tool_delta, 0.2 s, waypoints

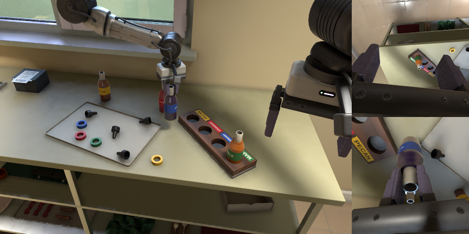R -7 522 864, 0 100 0, -93 0 -38, 24. L 206 260 310, 0 100 0, -92 0 40, 94. Base. Camera 718, 1 60 80, 100 -2 0

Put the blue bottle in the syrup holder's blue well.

R548467499500500500494 L500500500 B500500500
